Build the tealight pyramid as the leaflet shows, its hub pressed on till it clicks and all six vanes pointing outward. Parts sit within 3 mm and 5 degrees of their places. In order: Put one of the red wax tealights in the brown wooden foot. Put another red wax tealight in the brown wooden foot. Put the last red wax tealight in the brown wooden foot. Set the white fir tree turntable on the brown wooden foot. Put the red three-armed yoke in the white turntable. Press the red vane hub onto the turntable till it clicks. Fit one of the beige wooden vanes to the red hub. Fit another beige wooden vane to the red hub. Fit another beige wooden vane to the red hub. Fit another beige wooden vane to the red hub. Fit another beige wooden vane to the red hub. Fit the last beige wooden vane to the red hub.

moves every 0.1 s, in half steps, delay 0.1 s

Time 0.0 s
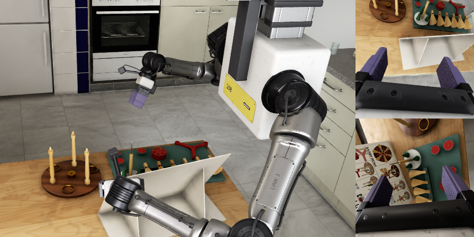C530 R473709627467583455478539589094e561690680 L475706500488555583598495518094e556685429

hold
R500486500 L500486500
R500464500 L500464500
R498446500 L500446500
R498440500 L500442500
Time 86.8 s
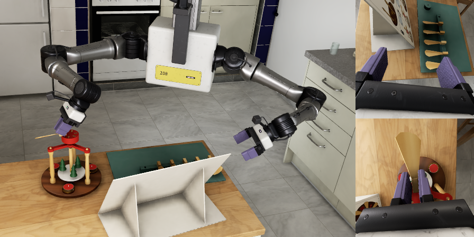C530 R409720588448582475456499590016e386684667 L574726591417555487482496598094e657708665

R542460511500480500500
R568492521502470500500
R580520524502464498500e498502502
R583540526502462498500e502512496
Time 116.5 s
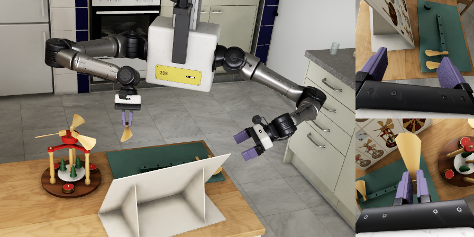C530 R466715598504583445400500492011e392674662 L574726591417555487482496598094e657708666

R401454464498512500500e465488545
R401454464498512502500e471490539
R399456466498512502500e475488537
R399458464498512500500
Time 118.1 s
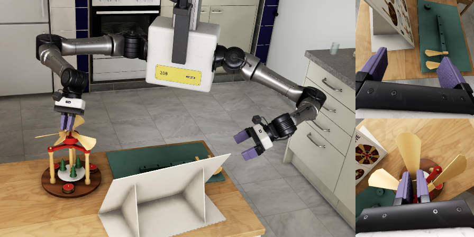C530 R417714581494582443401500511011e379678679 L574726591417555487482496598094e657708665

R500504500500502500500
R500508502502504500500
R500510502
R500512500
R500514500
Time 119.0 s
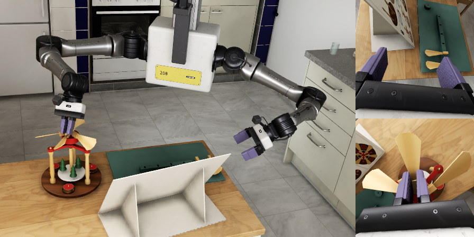C530 R417719582493582444401500512011e379679678 L574726591417555487482496598094e657708665

R506504500500482500500
R510500498498472500500
R512498500500466500500
R512498502500464500500
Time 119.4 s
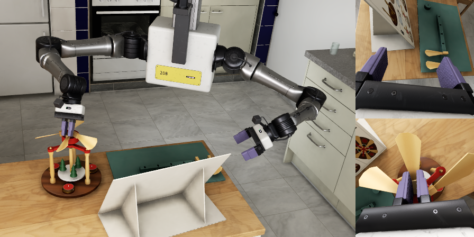C530 R418721581500582443400500500011e378681679 L574726591417555487482496598094e657708665

R514500502500464500500
R514500502500462500500
R514500504500462498500
R512500504500462498500e498502504
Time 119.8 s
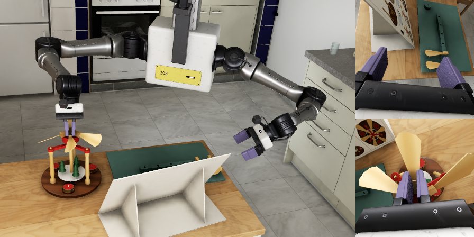C530 R421720582514582445404499474011e377682681 L574726591417555487482496598094e657708665

R512500506500462500500
R512500506500464500500
R512500506500464500500
R510500508500462500500
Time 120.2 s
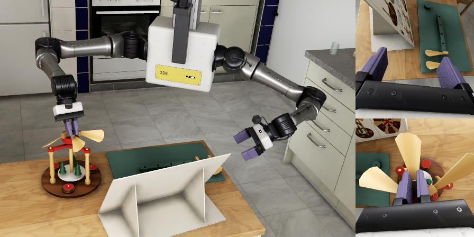C530 R423720583529582451414500449011e377683681 L574726591417555487482496598094e657708666

R510500508500462500500
R510500508500462500500
R510500510500464500500
R506502508502470500500
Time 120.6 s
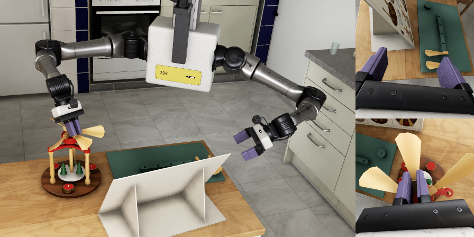C530 R425720585542582461432500427011e378685680 L574726591417555487482496598094e657708666

R504502506502478500500
R502502504500488500500
hold
hold
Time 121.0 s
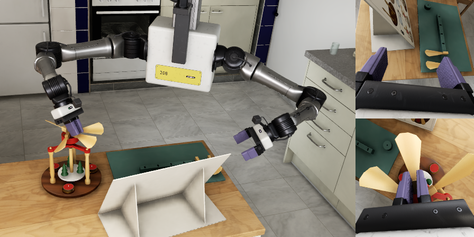C530 R426720586548582468445500417011e378686678 L574726591417555487482496598094e657708666

hold
R500500500500500500510
R500500500500500500505
hold
hold
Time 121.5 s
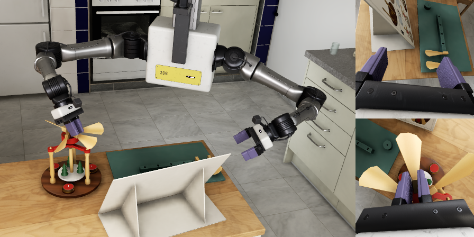C530 R426720586548582468445500417018e378686678 L574726591417555487482496598094e657708666

R500484500
R502456500
R520444506500502500500e502466498
R550456519502508502500e500470502
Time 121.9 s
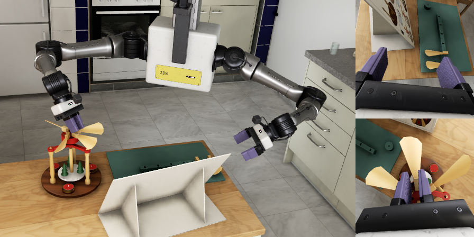C530 R427715586548582468445500417016e378684678 L574726591417555487482496598094e657708666

R577488530504512502500e502482498
R593518536504516502500
R597538536504516502500
R597542538502516502500
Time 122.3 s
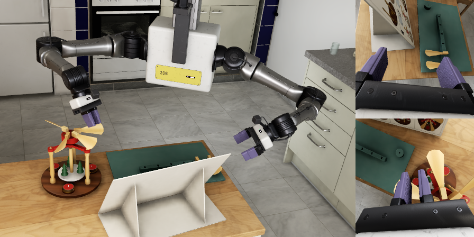C530 R443714593543584466437501422016e379680678 L574726591417555487482496598094e657708666

R595546538502516502500
R597546538504516502500
R595546538504516502500
R595544536504516502500e539506449
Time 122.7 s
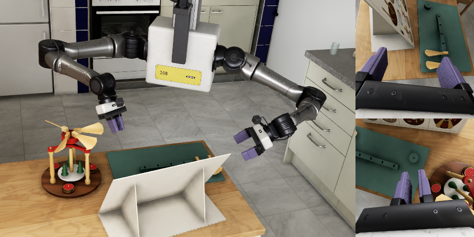C530 R464724601537585463428501430016e383681671 L574726591417555487482496598094e657708665

R595544538504516502500e551506441
R595544538504516502500e559514437
R597546538504516502500e565522435
R595546536502516502500e573528436 Le500502500
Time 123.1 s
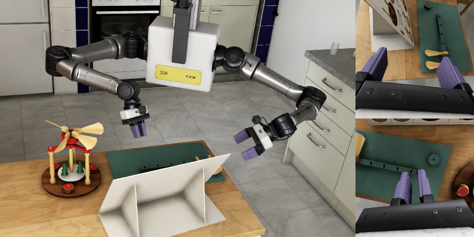C530 R484733609531587461421501439016e393683659 L574726591417555487482496598094e657708665

R595546538502516502500e581532438
R595544538504518502500e589536440
R597544538504516502500e597538444
R595546538504516502500e603540450
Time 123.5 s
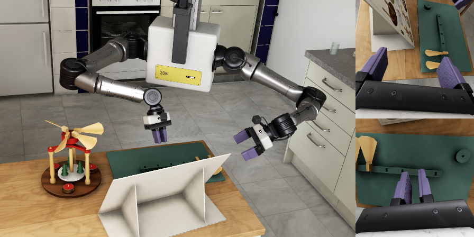C530 R504743616525588460414501449016e410689646 L574726591417555487482496598094e657708665

R595544538504516502500
R595546538502516502500
R595544538502516502500
R593544536504516502500
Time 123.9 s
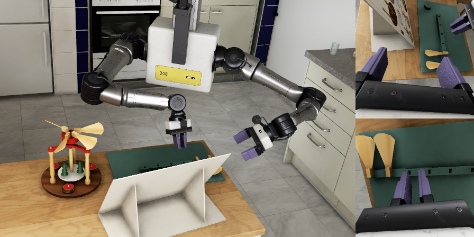C530 R525753625518590459409500460016e432699637 L574726591417555487482496598094e657708665

R579536532504514502500e598534492
R556526523502510502500e568522497
R530514513e538508499
R512508504e514506500
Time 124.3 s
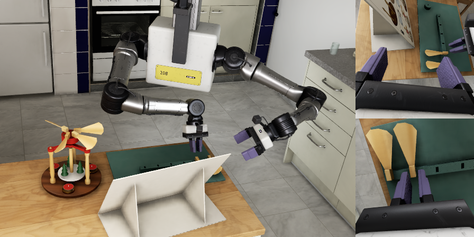C530 R540759630513591460405500468016e453706635 L574726591417555487482496598094e657708665

hold
R500500500
hold
R502504492500500500510
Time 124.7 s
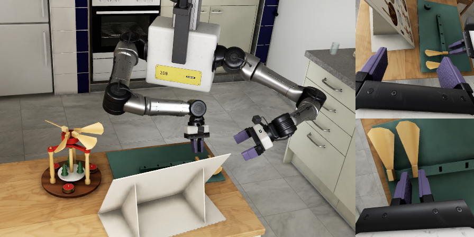C530 R540760631513591460405500468016e454707635 L574726591417555487482496598094e657708666

R506514478
R509522472
R507524476
R504524486
